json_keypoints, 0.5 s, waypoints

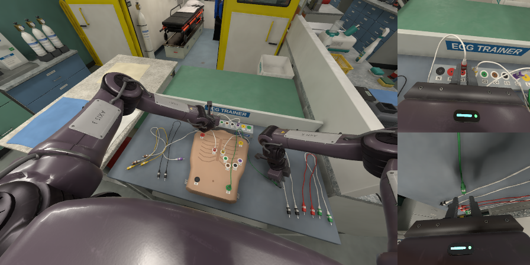R 416 -323 49, -25 -51 -82, 90 -44 0, 26. L 689 86 127, 82 0 -58, 0 -100 0, 12. Base. Camera 127 16 715, 58 16 -80, 26 -97 0
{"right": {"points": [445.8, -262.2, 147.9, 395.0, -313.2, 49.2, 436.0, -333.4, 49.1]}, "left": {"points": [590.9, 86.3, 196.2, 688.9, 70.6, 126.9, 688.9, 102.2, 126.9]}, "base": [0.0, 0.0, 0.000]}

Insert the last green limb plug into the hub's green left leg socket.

{"right": {"points": [443.5, -261.5, 119.1, 394.1, -314.5, 20.7, 435.6, -333.7, 20.8]}, "left": {"points": [592.7, 87.2, 170.9, 690.7, 77.4, 101.6, 690.7, 97.4, 101.6]}, "base": [-0.1, -0.1, 0.000]}
